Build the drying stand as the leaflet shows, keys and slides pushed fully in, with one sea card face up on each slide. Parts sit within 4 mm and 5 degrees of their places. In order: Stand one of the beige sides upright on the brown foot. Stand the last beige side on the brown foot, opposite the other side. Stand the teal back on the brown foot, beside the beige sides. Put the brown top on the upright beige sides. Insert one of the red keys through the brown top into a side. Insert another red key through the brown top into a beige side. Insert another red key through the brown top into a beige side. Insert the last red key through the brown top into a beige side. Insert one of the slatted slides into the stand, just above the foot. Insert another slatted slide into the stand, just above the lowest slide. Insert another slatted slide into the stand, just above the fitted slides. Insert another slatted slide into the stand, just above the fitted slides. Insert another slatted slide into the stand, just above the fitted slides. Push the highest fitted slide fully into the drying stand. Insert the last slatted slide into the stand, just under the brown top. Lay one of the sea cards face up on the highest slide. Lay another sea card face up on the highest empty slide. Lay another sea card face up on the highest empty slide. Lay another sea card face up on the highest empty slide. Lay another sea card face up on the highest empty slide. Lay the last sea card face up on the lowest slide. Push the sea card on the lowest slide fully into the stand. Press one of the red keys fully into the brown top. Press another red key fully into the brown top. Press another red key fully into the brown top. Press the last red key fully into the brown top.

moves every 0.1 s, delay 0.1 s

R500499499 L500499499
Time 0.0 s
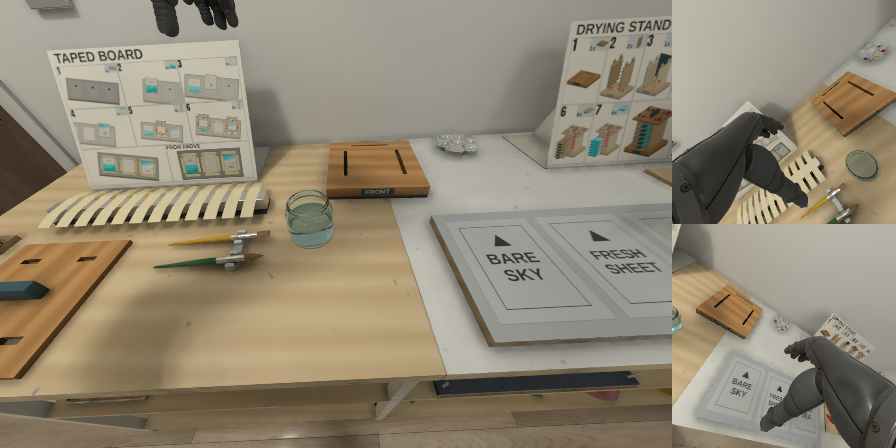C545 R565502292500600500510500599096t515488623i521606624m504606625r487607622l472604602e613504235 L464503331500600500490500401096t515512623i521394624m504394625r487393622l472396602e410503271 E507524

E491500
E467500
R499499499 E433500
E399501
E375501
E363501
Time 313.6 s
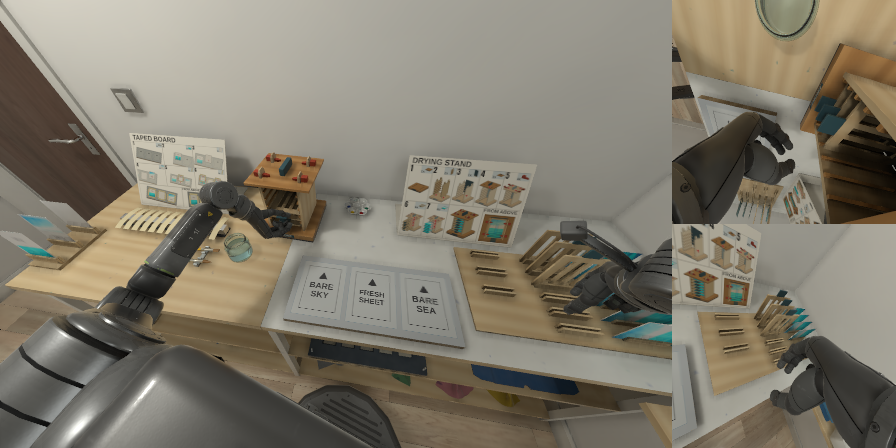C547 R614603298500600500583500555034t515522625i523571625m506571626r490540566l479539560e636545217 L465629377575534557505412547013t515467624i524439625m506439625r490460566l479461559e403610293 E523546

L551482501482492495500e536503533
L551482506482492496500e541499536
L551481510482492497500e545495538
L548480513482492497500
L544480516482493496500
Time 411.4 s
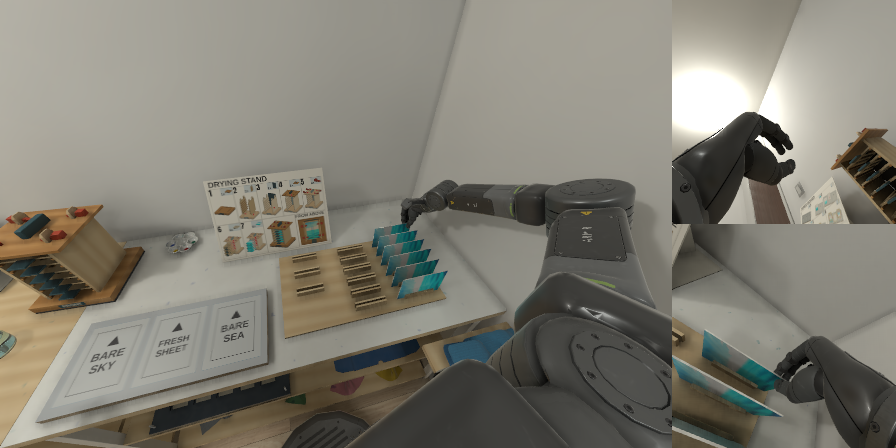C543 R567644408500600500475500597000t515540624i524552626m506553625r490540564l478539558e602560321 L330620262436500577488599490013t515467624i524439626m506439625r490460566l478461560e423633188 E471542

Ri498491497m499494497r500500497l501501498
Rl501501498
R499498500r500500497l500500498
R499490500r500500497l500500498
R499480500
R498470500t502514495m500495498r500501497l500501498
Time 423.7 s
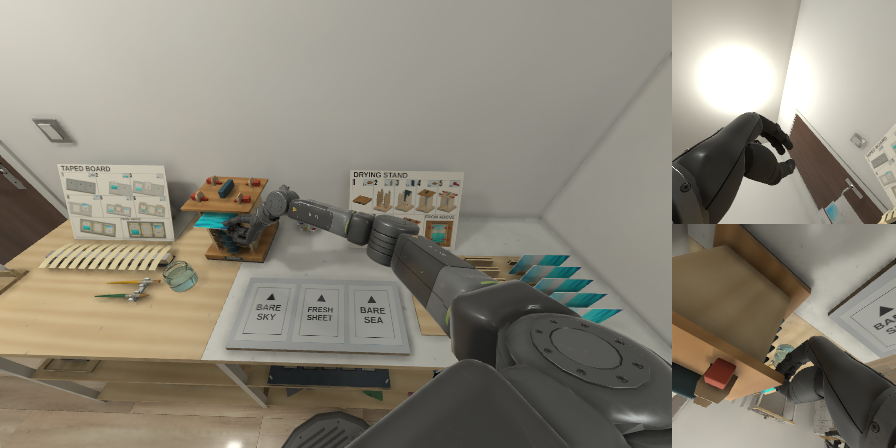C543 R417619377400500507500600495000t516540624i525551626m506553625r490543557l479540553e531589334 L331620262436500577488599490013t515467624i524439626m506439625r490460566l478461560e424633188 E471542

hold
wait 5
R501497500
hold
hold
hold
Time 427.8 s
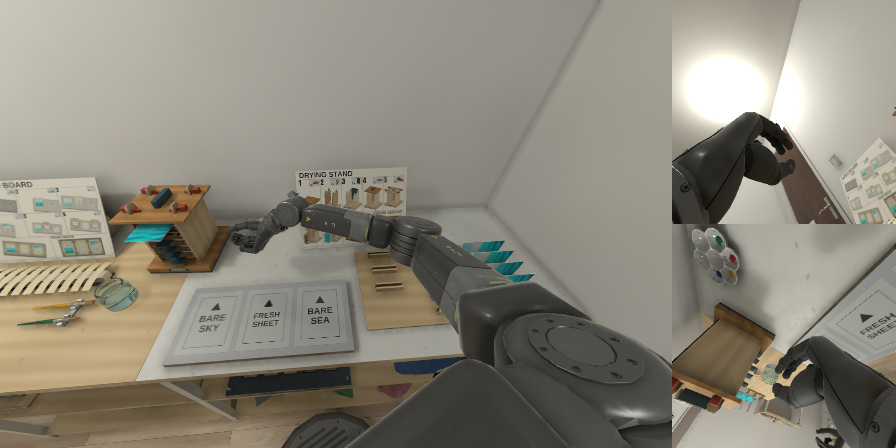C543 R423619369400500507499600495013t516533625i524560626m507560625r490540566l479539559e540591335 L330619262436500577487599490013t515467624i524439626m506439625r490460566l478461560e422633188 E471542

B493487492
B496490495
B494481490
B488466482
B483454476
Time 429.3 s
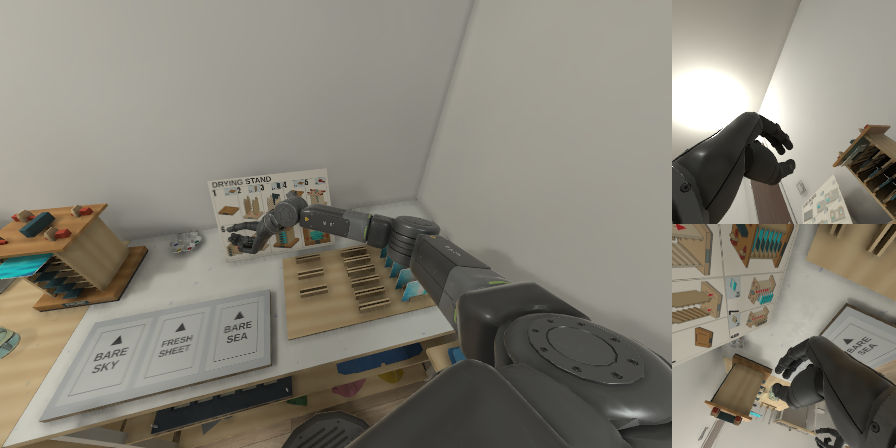C542 R424620369400500507500600495013t516533625i524560626m507560625r490540566l479539559e544591335 L331620262436500577488599490013t515467624i524439626m506439625r490460566l478461560e425633188 E471542

hold
hold
hold
hold
hold
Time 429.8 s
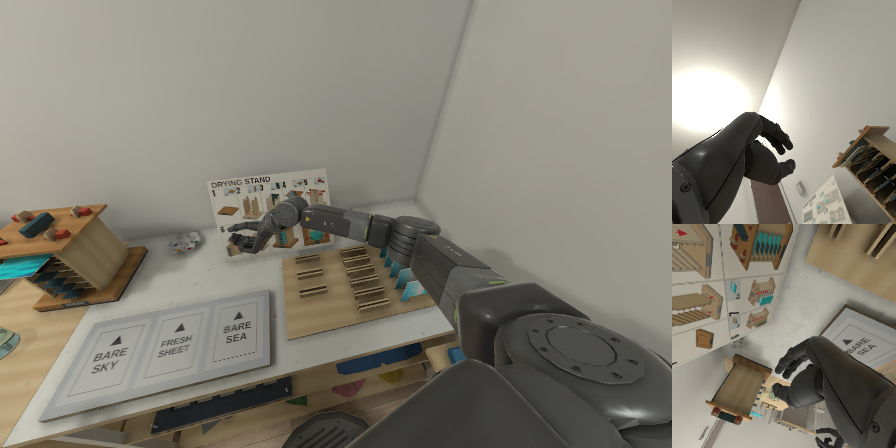C543 R424620369400500507500600495013t516533625i524560626m507560625r490540566l479539559e543591335 L331620262436500577488599490013t515467624i524439626m506439625r490460566l478461560e424633188 E471542

hold
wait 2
R507499501498502502500t499495500i500505500m500506500
R513500503496503505500t499492500i500509500m500509500
R520501505493505508500
R525502506491507510500t500495500
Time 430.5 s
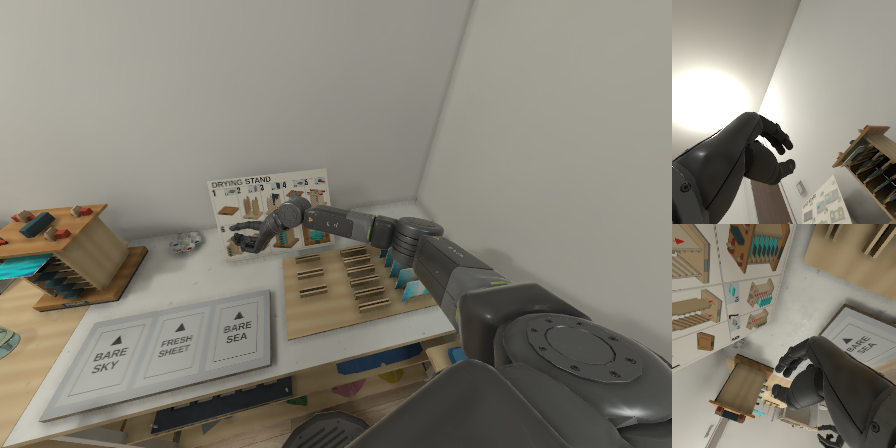C543 R426620370400498509497600492021t515529625i524564625m507565625r490540566l479539559e546592335 L331620262436500577488599490013t515467624i524439626m506439625r490460566l478461560e424633188 E471542

R530502507489509512500
R531502507488510513500
R531502506488510513500
R531502505487510512500
R531502504487510512500
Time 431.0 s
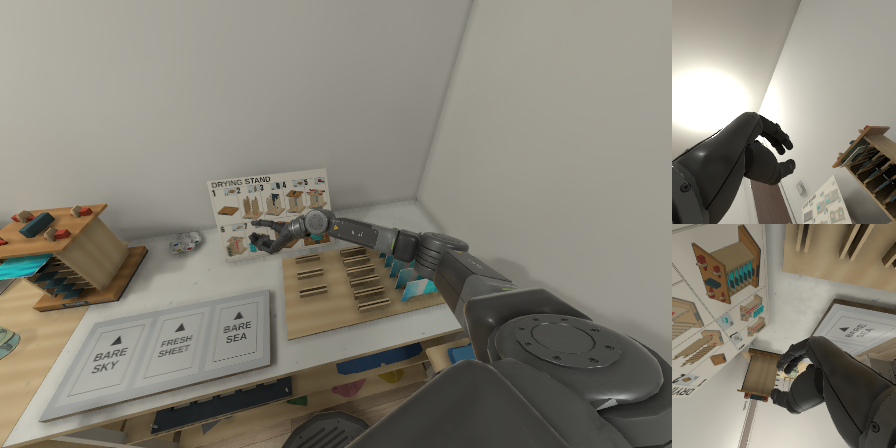C543 R440620374405481527475594475030t515524625i524569626m507569625r490540566l479539559e559599330 L331620262436500577488599490013t515467624i524439626m506439625r490460566l478461560e424633188 E471542

R530502504488510512500
R529502503488510512500
R528502503487510512500
R528502503487510512500
R527502502487510512500
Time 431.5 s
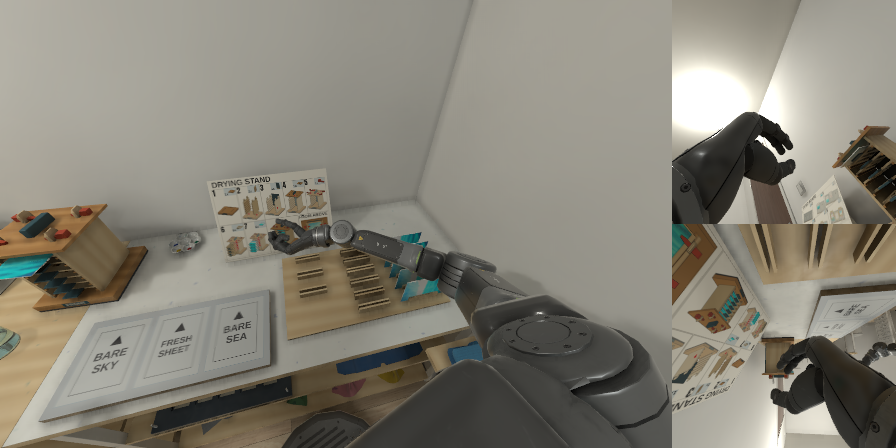C543 R455621377417472549451578462030t515524625i524569626m507569625r490540566l479539559e572606321 L331620262436500577488599490013t515467624i524439626m506439625r490460566l478461560e424633188 E471542

R527502502487510512500
R526501502488510511500
R526501502487511511500
R526501502487511511500
R525501502487511511500
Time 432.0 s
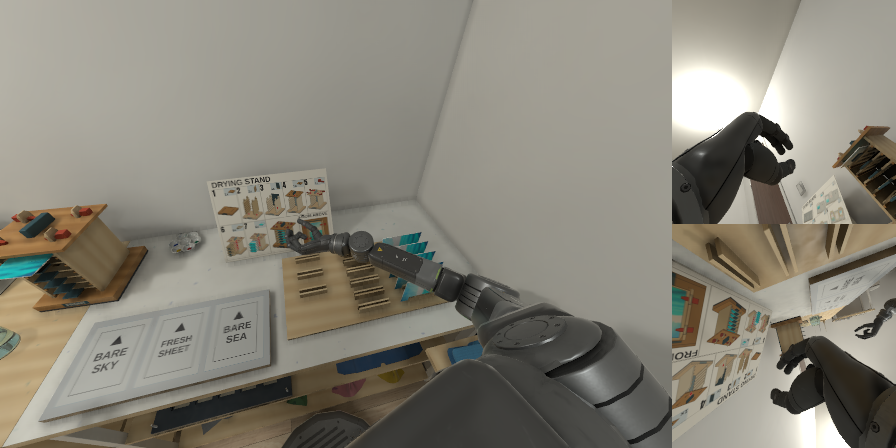C542 R470623379434471569430557457030t515524625i524569626m507569625r490540566l479539559e581613311 L331620262436500577488599490013t515467624i524439626m506439625r490460566l478461560e424633188 E471542

R525501502487511511500
R524500503487511511500
R524501503487511510500
R523501503487511510500
R523500503487511510500
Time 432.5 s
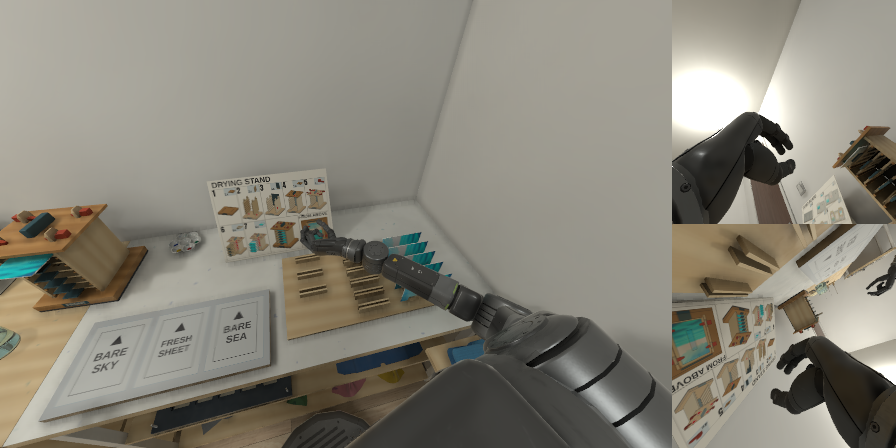C542 R483623381454479586413532462030t515524625i524569626m507569625r490540566l479539559e587616301 L331620262436500577488599490013t515467624i524439626m506439625r490460566l478461560e424633188 E471542

R522500503486511510500
R523500504486512510500
R522500504487512510500
R522499504487511509500
R522499505487511509500
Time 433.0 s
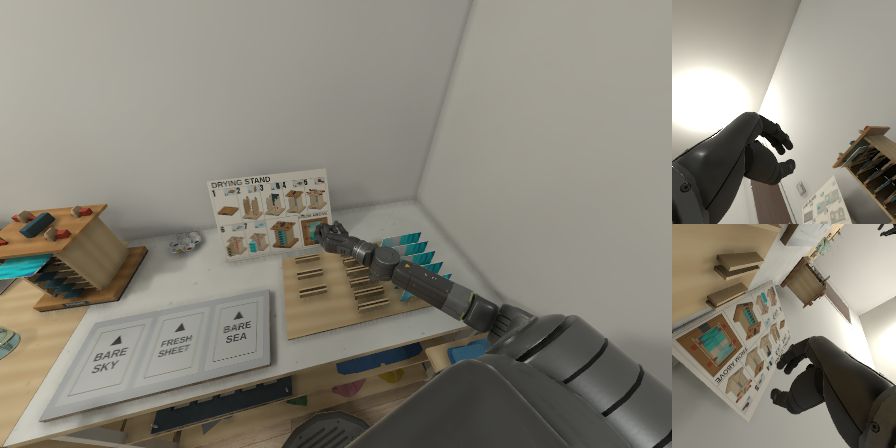C542 R497625384477498597403505477030t515524625i524569626m507569625r490540566l479539559e593616295 L331620262436500577488599490013t515467624i524439626m506439625r490460566l478461560e424633188 E471542

R522499505487512509500
R522500505486512509500
R522499506486512509500
R522499507486512510500
R522500506487511509500
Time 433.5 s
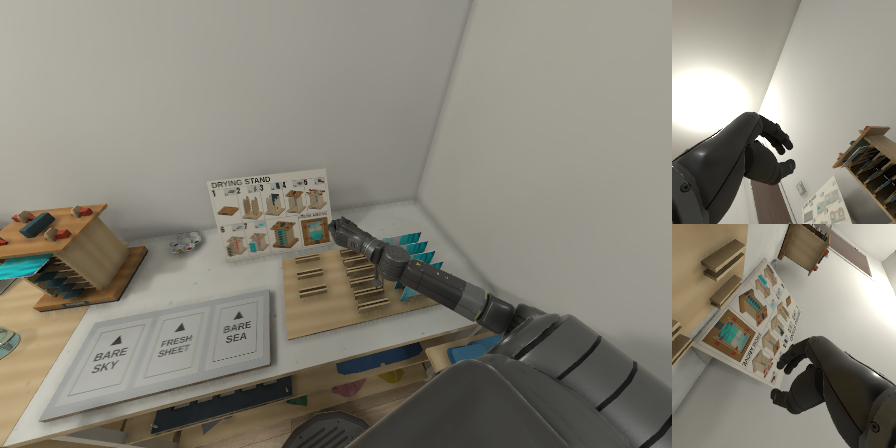C542 R508625386494518598401488496030t515524625i524569626m507569625r490540566l479539559e598613294 L331620262436500577488599490013t515467624i524439626m506439625r490460566l478461560e424633189 E471542

R522500506487511509500
R522499507486512509500
R521499507486512509500
R521499507486512509500
R522500507486512509500
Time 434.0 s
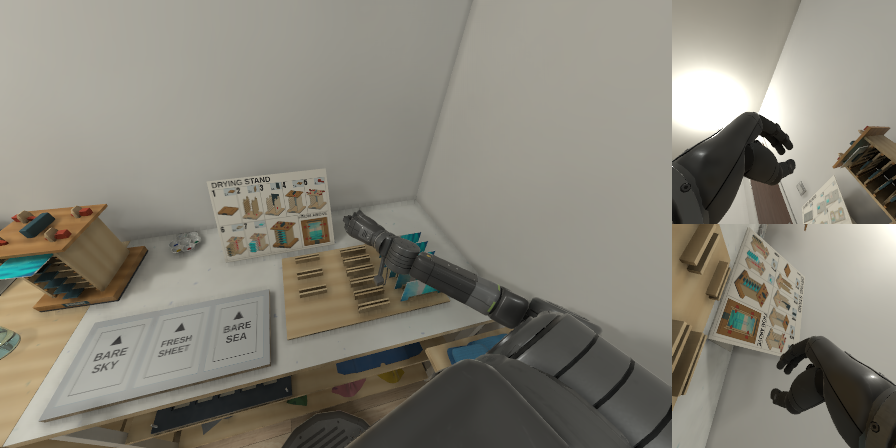C542 R521626389510544589407473524030t515524625i524569626m507569625r490540566l479539559e602607295 L331620262436500577488599490013t515467624i524439626m506439625r490460566l478461560e423633188 E471542

R522499508486512508500
R522500507486511508500
R522499507487512509500
R523500507487512509500
R523500508486512509500
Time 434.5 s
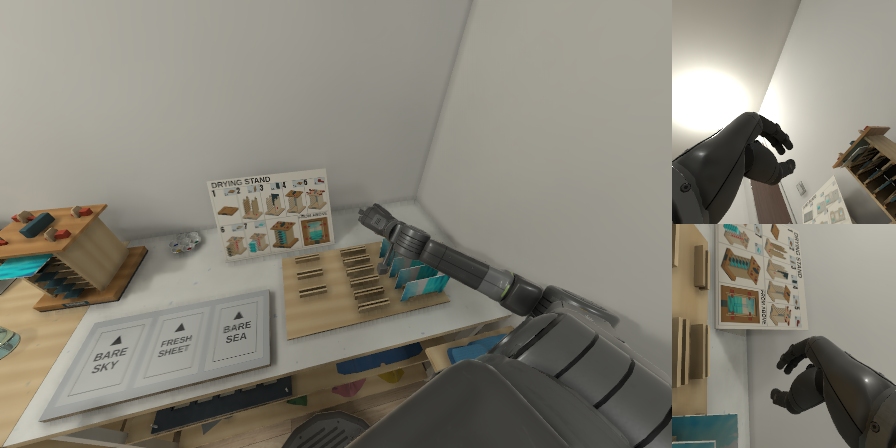C542 R532627392518564574418468547030t515524625i524569626m507569625r490540566l479539559e605602297 L331620262436500577488599490013t515467624i524439626m506439625r490460566l478461560e423633188 E471542

R524500508486512508500
R523500507486512508500
R524501506486511509500e508481506
R525501506486511509500
R525501506486512509500
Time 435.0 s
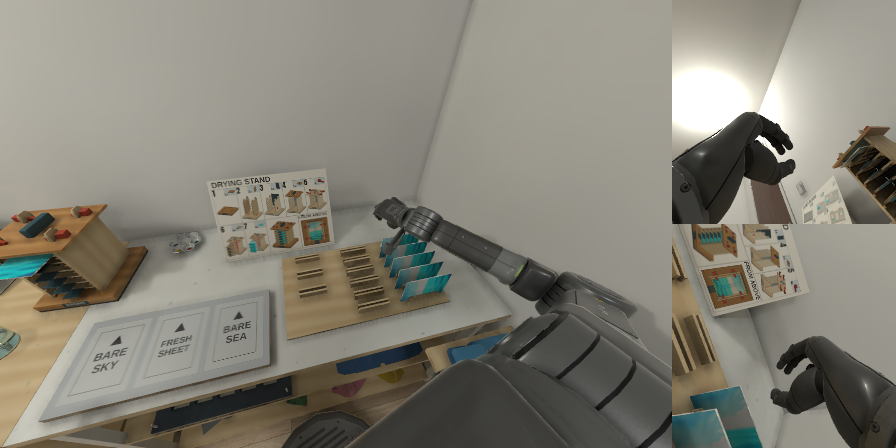C542 R544628395519583552435471570030t515524625i524569626m507569625r490540566l479539559e609594300 L331620262436500577488599490013t515467624i524439626m506439625r490460566l478461560e423633188 E471542

R525501505486512509500
R526503504487512508500
R527503504487512508500
R527504502486512509500
R528504502486511509500
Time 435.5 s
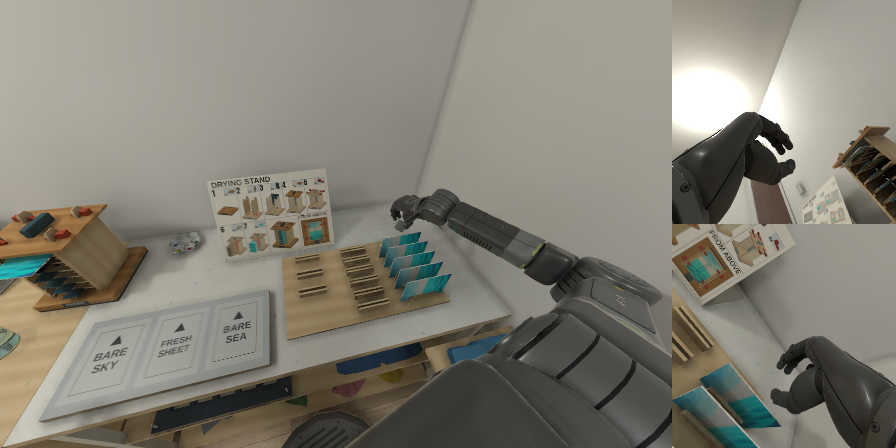C542 R559630396512596523458484589030t515524625i524569626m507569625r490540566l479539559e612585302 L330619262436500577488599490013t515467624i524439626m506439625r490460566l478461560e423633188 E471542

R528505500487511508500
R527505499489510507500
R522504498491508506500
R515503498493506504500
R507501499496503502500
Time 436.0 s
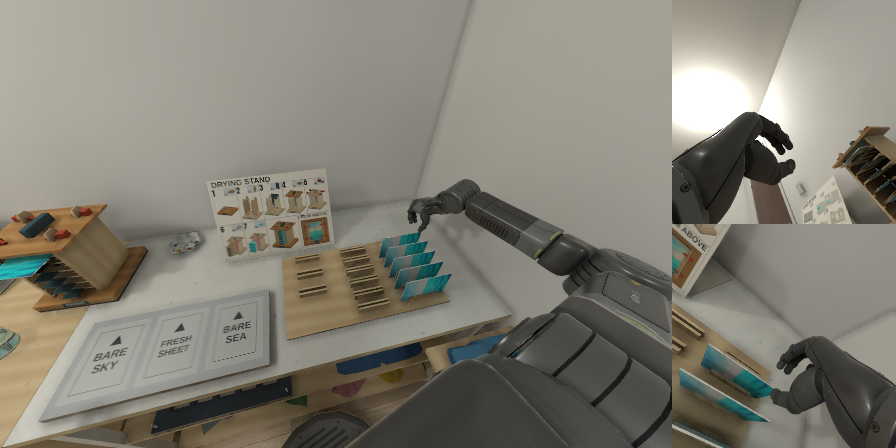C543 R571633395502600503474497597030t515524625i524569626m507569625r490540566l479539559e614582301 L330619262436500577488599490013t515467624i524439626m506439625r490460566l478461560e423633188 E471542

hold
hold
hold
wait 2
R498500500
hold
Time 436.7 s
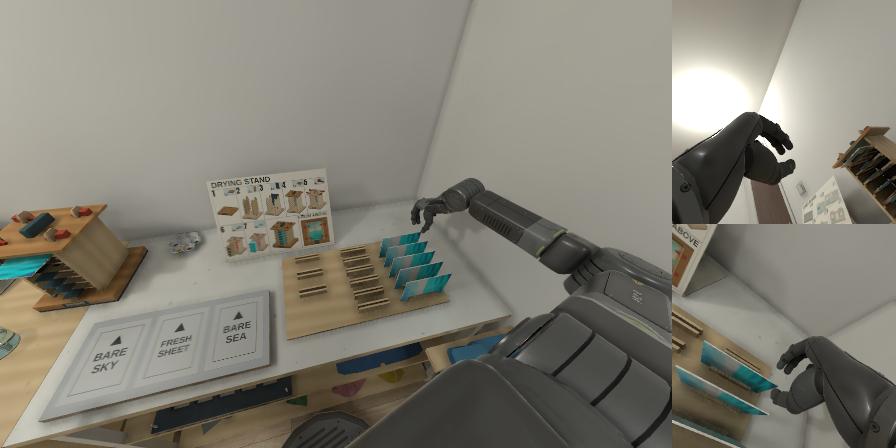C542 R573634395500600500477500597030t515524625i524569626m507569625r490540566l479539559e614581302 L330619262436500577488599490013t515467624i524439626m506439625r490460566l478461560e423633188 E471542

hold
hold
R498504500t500506500i500494500m500495500
R498509501
R499517501t500506500i500494500m500495500
R499520501t500505500i500494500m500495500
